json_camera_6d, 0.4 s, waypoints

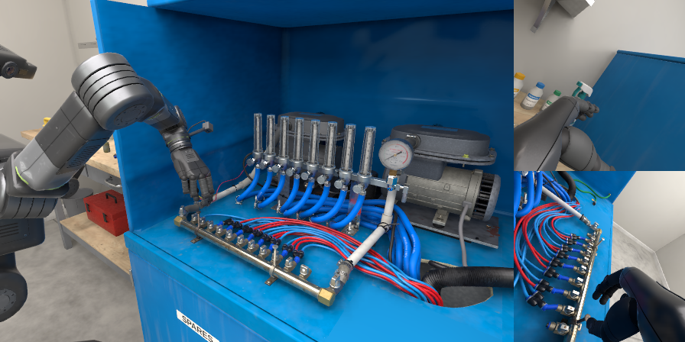R -150 76 790, 1 94 34, 63 26 -73, 28, tips 15 25 124, 23 68 125, 6 68 125, -10 40 66, -21 39 59. L -424 -226 1129, 84 32 -45, -55 53 -65, 96, tips 15 12 123, 21 -106 124, 4 -106 125, -13 -107 122, -28 -104 102. Camera 1315, 0 -94 -34
{"right": {"position": [-0.150, 0.076, 0.790], "rotation": [0.775, -0.221, 0.592, 0.632, 0.262, -0.729], "gripper": 0.028, "thumb": [0.015, 0.025, 0.124], "index": [0.023, 0.068, 0.125], "middle": [0.006, 0.068, 0.125], "ring": [-0.010, 0.040, 0.066], "little": [-0.021, 0.039, 0.059]}, "left": {"position": [-0.424, -0.226, 1.129], "rotation": [-0.030, -0.787, -0.617, -0.546, 0.529, -0.649], "gripper": 0.096, "thumb": [0.015, 0.012, 0.123], "index": [0.021, -0.106, 0.124], "middle": [0.004, -0.106, 0.125], "ring": [-0.013, -0.107, 0.122], "little": [-0.028, -0.104, 0.102]}}

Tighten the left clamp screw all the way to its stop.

{"right": {"position": [-0.160, 0.097, 0.799], "rotation": [0.775, -0.221, 0.592, 0.632, 0.262, -0.729], "gripper": 0.019, "thumb": [0.016, 0.032, 0.123], "index": [0.023, 0.064, 0.125], "middle": [0.006, 0.065, 0.125], "ring": [-0.010, 0.040, 0.066], "little": [-0.021, 0.039, 0.059]}, "left": {"position": [-0.424, -0.226, 1.130], "rotation": [-0.031, -0.787, -0.617, -0.545, 0.530, -0.649], "gripper": 0.096, "thumb": [0.015, 0.012, 0.123], "index": [0.021, -0.106, 0.124], "middle": [0.004, -0.106, 0.125], "ring": [-0.013, -0.107, 0.122], "little": [-0.028, -0.104, 0.102]}}
